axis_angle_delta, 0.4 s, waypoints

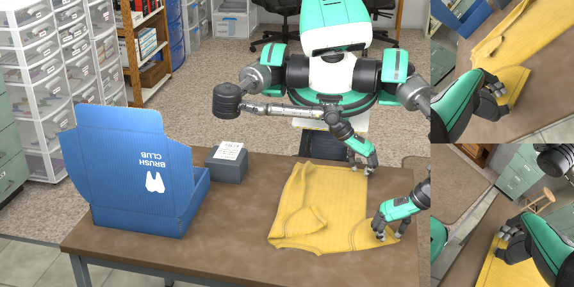R 346 129 17, -1 1 -100, 0 100 1, 21, tips 15 29 124, 21 65 126, 4 65 125, -12 65 122, -28 67 109. L 662 221 18, 0 0 -100, 1 100 0, 21, tips 15 -29 124, 21 -65 126, 4 -65 126, -13 -65 122, -28 -67 109. Base. Camera 1815 121 926, -83 -28 -49, -29 96 -5

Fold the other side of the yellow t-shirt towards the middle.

right position: 0.0 0.0 -0.4; gripper: 2.1; thumb: 0.0 0.1 0.0; index: 0.0 0.0 0.0; middle: 0.0 -0.1 0.0; ring: 0.0 0.0 0.0; little: 0.0 -0.1 0.0
left position: 0.0 0.0 -0.5; rotation: -0.13 -0.99 -0.10 0.1; gripper: 2.1; thumb: 0.0 -0.1 0.0; index: 0.0 0.1 0.0; middle: 0.0 0.1 0.0; ring: 0.0 0.0 0.0; little: 0.0 0.0 0.0
base: 0.0 0.0 0.0
